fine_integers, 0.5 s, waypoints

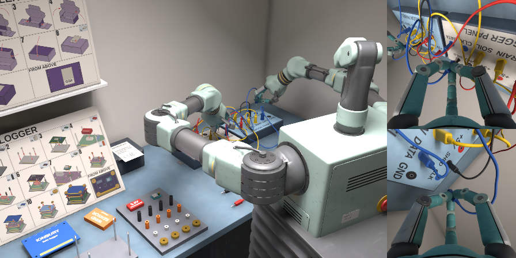R 789 -285 115, 59 30 -75, 66 37 66, 4, tips 0 -7 144, 12 5 145, -10 4 145. L 672 -24 117, 48 -46 -75, -53 53 -66, 4, tips 0 6 144, 11 -5 145, -11 -5 145. Base. Camera -603 701 910, 78 -38 -49, -44 -90 0
78853,-28526,11479,13444,22627,8394,448,0,-684,14441,1178,457,14459,-1047,411,14526,67165,-2380,11651,-10427,24852,-9384,414,0,605,14429,1117,-467,14532,-1102,-489,14519,0,0,0

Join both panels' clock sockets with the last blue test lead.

78821,-28587,11263,13421,22644,8379,0,0,-535,14373,-722,158,13459,848,78,13426,67111,-2408,11432,-10444,24886,-9317,0,0,474,14365,-867,-139,13430,801,-152,13416,-4,2,0
